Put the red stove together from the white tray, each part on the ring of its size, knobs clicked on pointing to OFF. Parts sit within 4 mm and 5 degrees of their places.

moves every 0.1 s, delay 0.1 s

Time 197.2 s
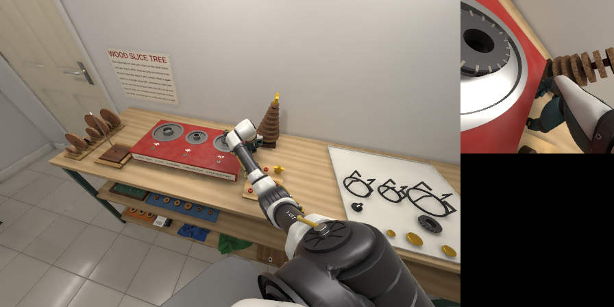C545 R538648399523596487530506595059t515510624i524585625m506584625r490540566l479539560e544620308 E464541

R500499487i500497500
R500499489m500501501
R500499492
R500498493i499498501
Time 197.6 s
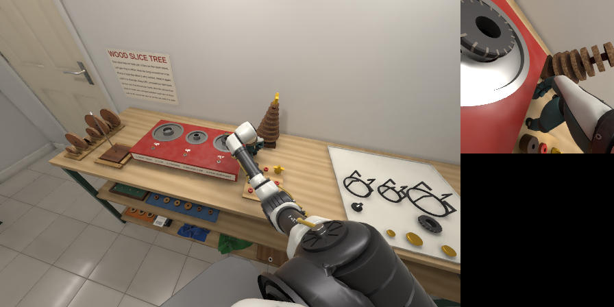C545 R538648395523596487530506595059t515510624i524584625m506583625r490540566l479539560e547622305 E464541

R500497495
R500494497
R500491499
R500488500500500501500
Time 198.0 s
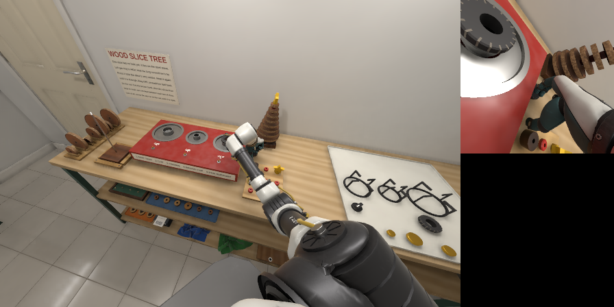C545 R538648393523596487530506595059t515510624i523583626m506584626r490540566l479539560e548622304 E464541

R501491503502498504500i500501499
R502495507504497507500
R504498513506495511500i501502500
R505498516508494514500
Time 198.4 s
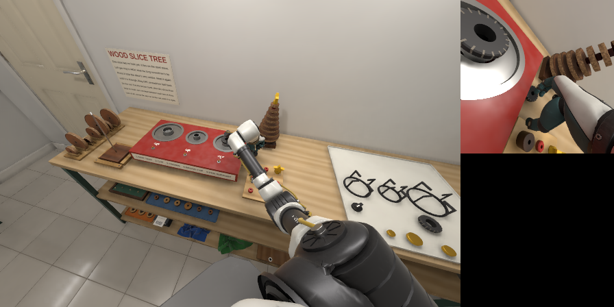C545 R538645394520597488529506596058t515510624i523582625m506584626r490540566l479539560e551621305 E464541

R505498515508493514500
R503498512507494512500
R501498507
R500498503502499503500
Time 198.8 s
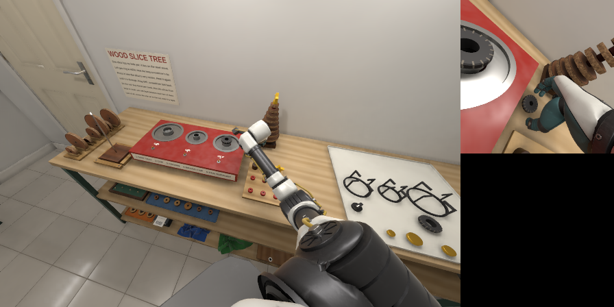C545 R539645400503600499520501598059t515510624i524584626m506584626r490540566l479539560e562618304 E464541

hold
R500498499
hold
R500502499
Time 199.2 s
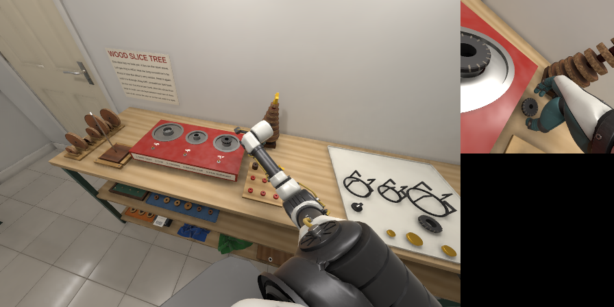C545 R539645402500600500519500598059t515510624i524584626m506584626r490540566l479539560e564618304 E464541

R499509499
R499514499
R499514498
R500509499
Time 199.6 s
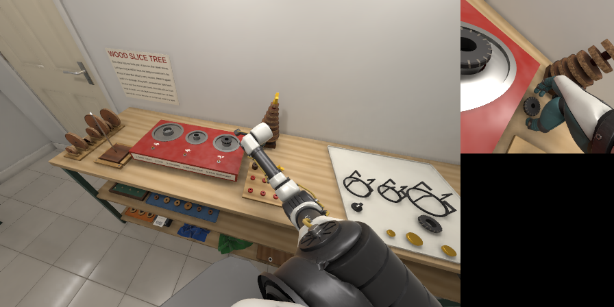C545 R539649402500600500519500598059t515510624i524584626m506584626r490540566l479539560e563619304 E464541

hold
hold
R499498498
hold
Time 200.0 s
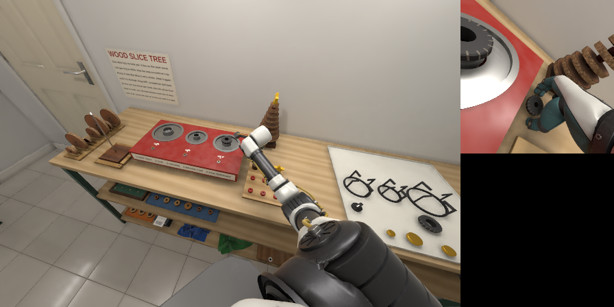C545 R539652402500600500519500598059t515510624i524584626m506584626r490540566l479539560e562619303 E464541

Rt500506501i500496500m500494500
hold
Rt500505500i500495500m500494499
Rt500504500i500495500m500494500
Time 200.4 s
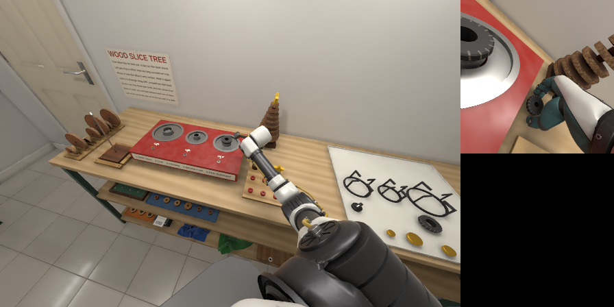C545 R539652402500600500519500598050t515515625i524581626m506579626r490540566l479539560e562620303 E464541

Rt500504500i500495500m500494500
Rt500504500i500494500m500495500
Rt500499500i500494500m500501500
R500498499i500494500
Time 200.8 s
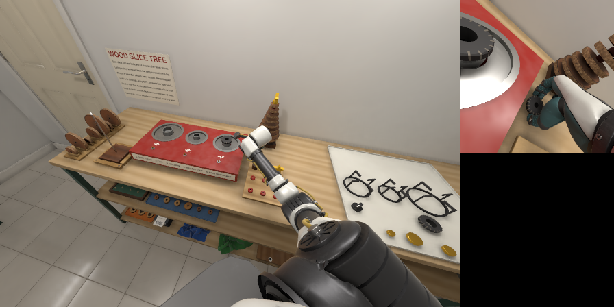C545 R539652402500600500519500598042t515517625i524575626m506574626r490540566l479539560e562620303 E464541

Rt500505499i499498499m500497499
Rt501512498i499497499m500493498r500500498l500501498
Rt501518497i499495499m500491498r500500497l501500497
Rt501514498m500494499r500500497l501500497
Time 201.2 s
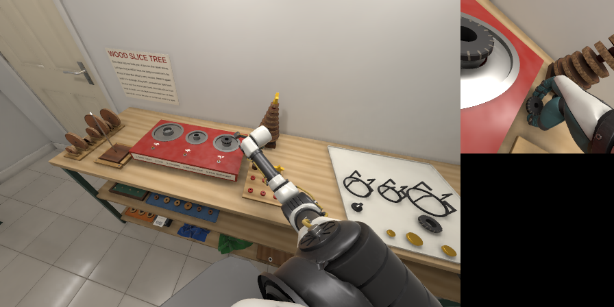C545 R539652402500600500519500598040t515518624i524573625m506573625r490540565l479539558e562620303 E464541

Rr500500497l501501497
Rm500493498r500500497l501500498
R500496499i499493499r500500497l500500498
R500488499t501514498r500500497l500500498
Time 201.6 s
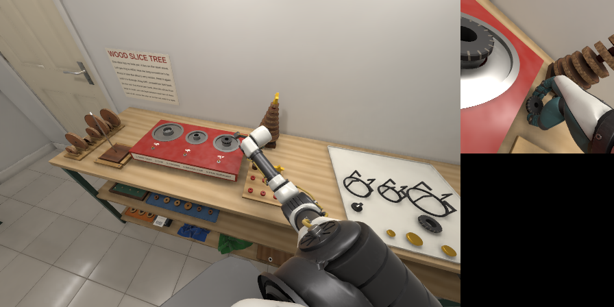C545 R539652402500600500519500598040t515519624i524573626m506573625r490540561l479540555e562620303 E464541

R500476499l500500498
R499459499t501515497r500501497l500501498
R499446499i499493498m500492498l500501498
R497438500500499500500t500515497
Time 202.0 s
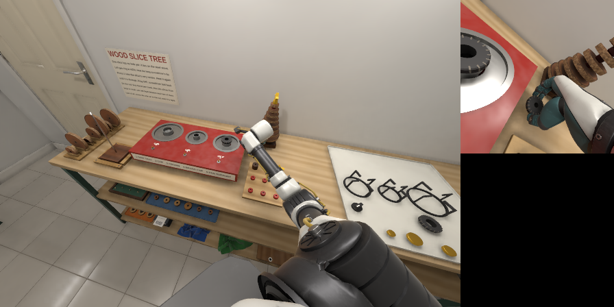C545 R539645401500600500519500598039t515519625i524573626m506573625r490540558l479540553e564618304 E464541

R492441500500497500500
R475455503500495500500r500502499l500501499
R458470506500493500500
R444486508500491500500
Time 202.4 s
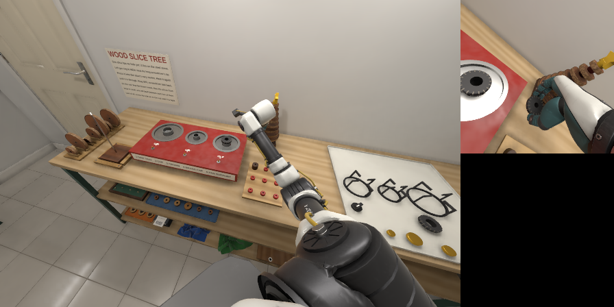C545 R533623403500600500515500599039t515519624i524573625m506573626r490542556l478541551e561612312 E464541

R440493508500490500500
R440497508500489500500
R441497508500488500500
R441498509500488500500
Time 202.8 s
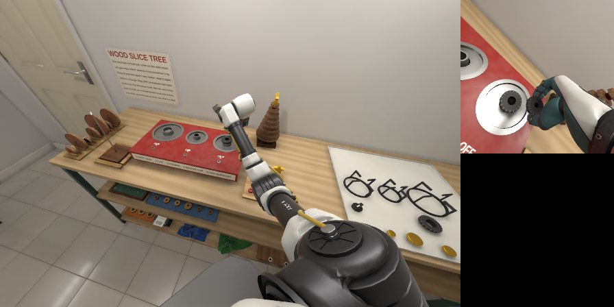C545 R512621406500600500502500600039t515519624i524573625m506573626r490542556l478542551e538612315 E464541

R440498508501488500500
R440498508501488500500
R440497508501488500500
R440497509500489500500
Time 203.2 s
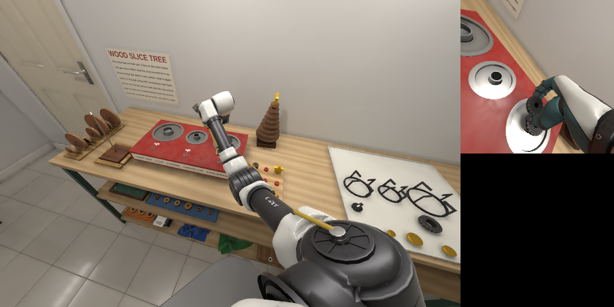C545 R492621409500600500488500599039t515519624i524573625m506573626r490542556l478542551e519607317 E464541

R441497508500491501500
R446498507501493501500
R453498506501494501500
R470497503
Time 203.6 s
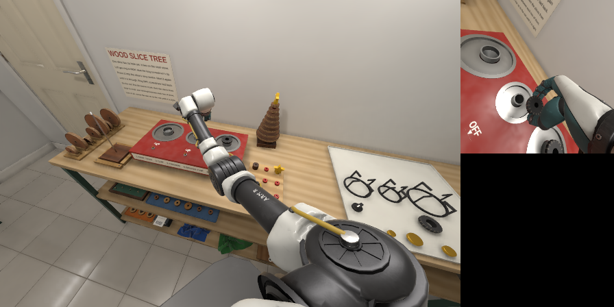C545 R468621413500600500474500597039t515519624i524573625m506573626r490542556l478542551e505595318 E464541

hold
hold
hold
hold
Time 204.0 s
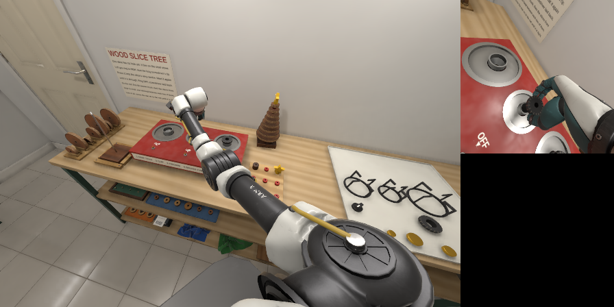C545 R462621414500600500472500596039t515519624i524573625m506573626r490542556l478542551e500590318 E464541

hold
R500498499
R501498499
hold
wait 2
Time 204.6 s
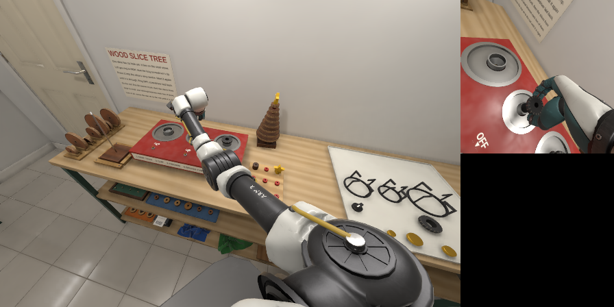C545 R463621414500600500472500596039t515519624i524573625m506573626r490542556l478542551e500590318 E464541

R499508499
R497519500
R497524499
R498519499
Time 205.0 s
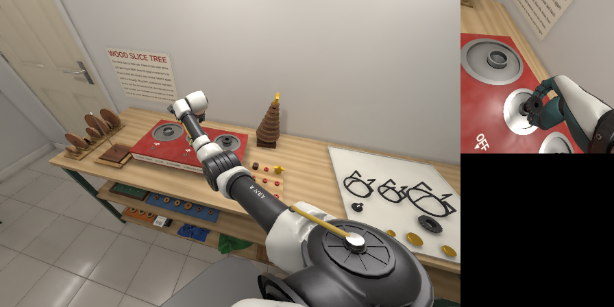C545 R462626414500600500472500596039t515519624i524573625m506573626r490542556l478542551e500590318 E464541

R500513498
R500509498
hold
hold
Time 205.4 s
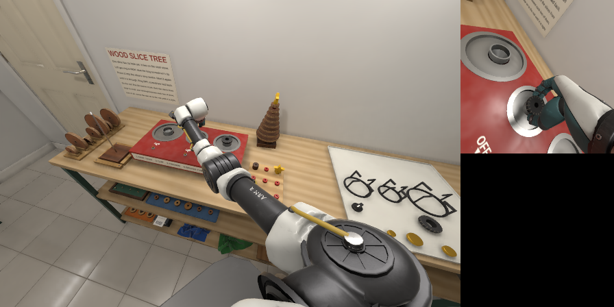C545 R462632414500600500472500596039t515519624i524573625m506573625r490542556l478542551e501592318 E464541

hold
R500499499t501507499i500497500m500496499
Rt500499500i500499500m500499500
R500499498t500498500i500502500m500502500
Rt500497500i500505500m500505500
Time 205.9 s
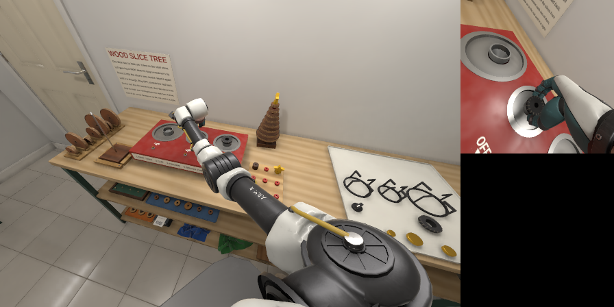C545 R462632415500600500472500596041t515517624i524573625m506573625r490542556l478542551e500592318 E464541

Rt500492500i500511500m500511500r500499502l500499501
Rr500497503l501497503
Rt500496500i500505500m500505500r500498506l501498505
Rr500499504
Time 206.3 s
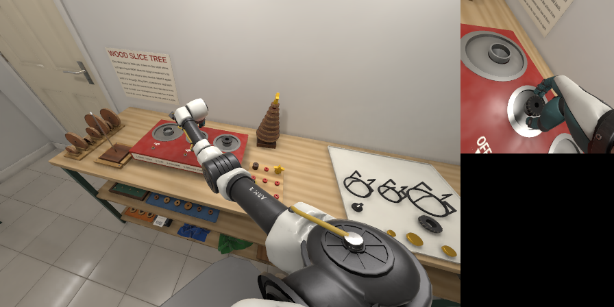C545 R462632414500600500472500596058t515510625i524583625m506583626r490541558l478540552e500592318 E464541

R500492498r500500503l500500502
R500481498r500500502l500500502
R508472497r500500502
R524470493500498500500r500500502l500500502
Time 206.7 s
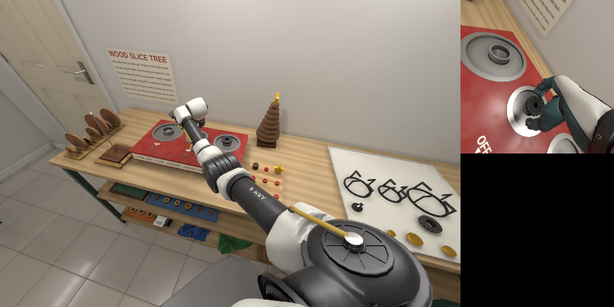C545 R462630414500600500472500596059t515510625i524584625m507584626r490540563l478539556e500592318 E464541

R541477489500497500500r500500502
R551488485500496500500l500500502
R556496484500495500500r500500502
R557499484500494500500
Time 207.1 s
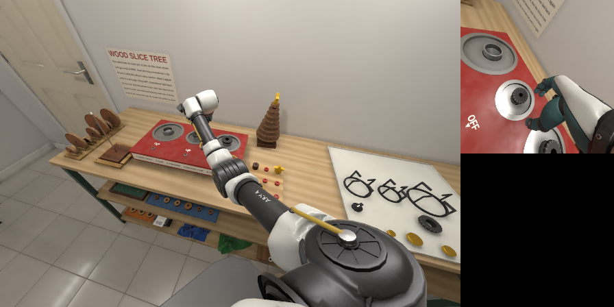C545 R475622412499600501469499595059t515510625i524584625m507584626r490540565l478539558e509600318 E464541

R557499484500494500500
R556499484499495499500
R557499484499495499500
R557498484499495500500
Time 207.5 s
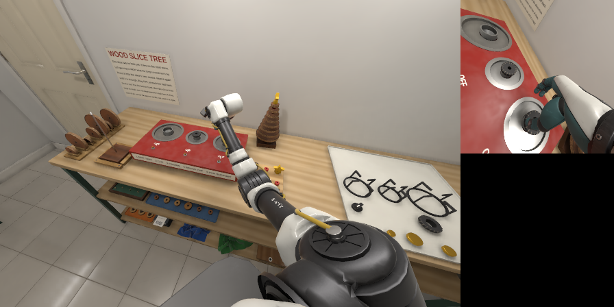C545 R496622406500600501462499593059t515510625i524584625m507584626r490540566l478539559e529610316 E464541

R555498485500496500500
R550498486500497500500
R537498489500498500500
R519498493
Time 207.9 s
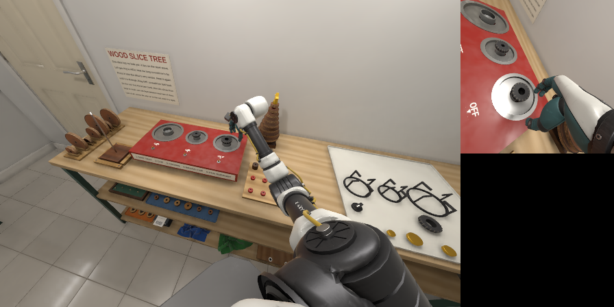C545 R514622402500600501458499591059t515510625i524584625m507584626r490540566l478539559e556611314 E464541

hold
hold
hold
hold
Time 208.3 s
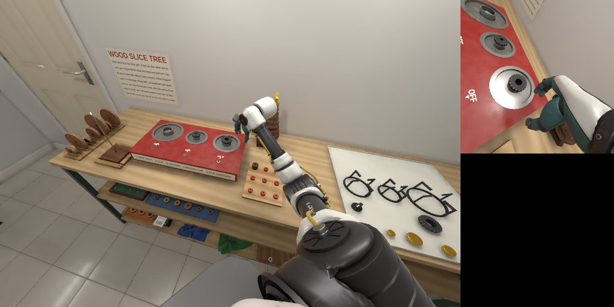C545 R521622400500600501457499590059t515510625i524584625m507584626r490540566l478539559e563609313 E464541

R501498499 B498498496
B494495490
B489490483
B484486476
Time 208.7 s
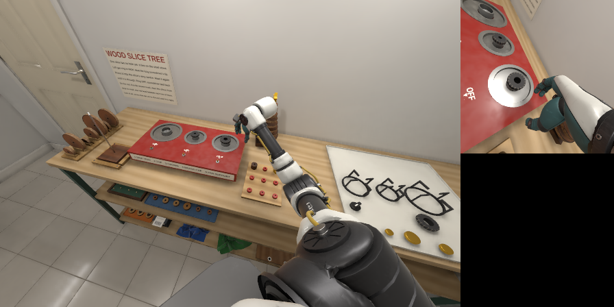C545 R522622400500600500457500590059t515510625i524584625m507584626r490540566l478539559e565609313 E464541

B479483469
B475480462
B471477457
B468475452
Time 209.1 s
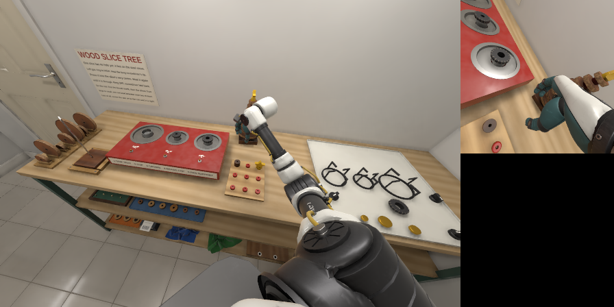C545 R522622400500600500457500590059t515510625i524584625m507584626r490540566l478539559e565609313 E464541

B466473448
B463471444
B462470442
B460469441
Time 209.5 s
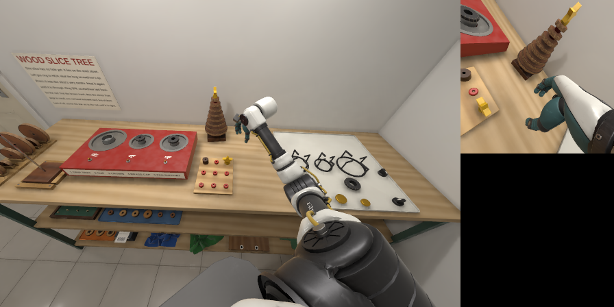C545 R522622400500600500457500590059t515510625i524584625m507584626r490540566l478539559e564609313 E464541

B460469440
B461470441
B462470442
B462471443
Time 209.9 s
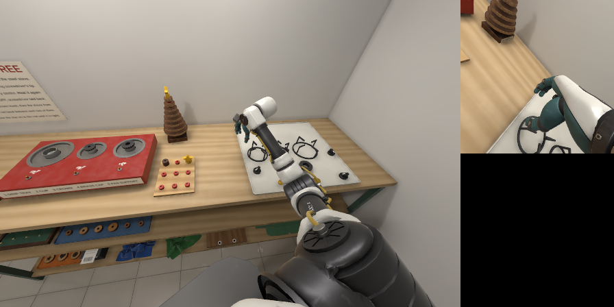C545 R521622400500600500457499590059t515510625i524584625m507584626r490540566l478539559e563609313 E464541

B465472446
B467474450
B471477456
B474480461
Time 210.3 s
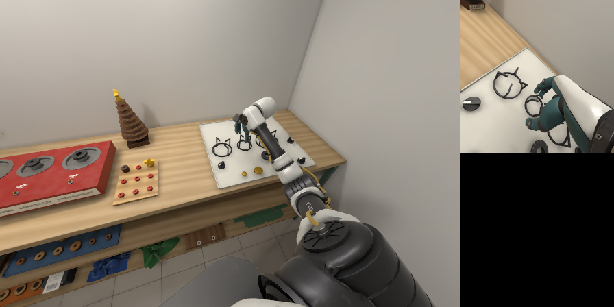C545 R521622400500600501457499590059t515510625i524584625m507584626r490540566l478539559e563609313 E464541

B479482467
B483486474
B488489481
B492493487
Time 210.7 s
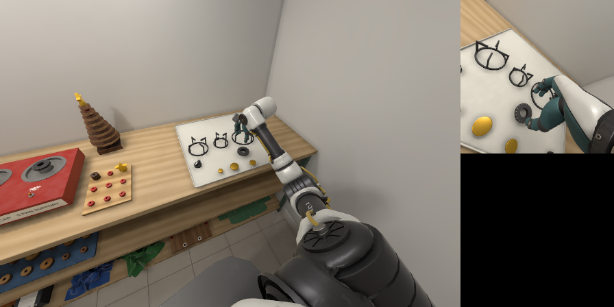C545 R521622400500600501457499590059t515510625i524584625m507584626r490540566l478539559e562609313 E464541

hold
hold
hold
hold
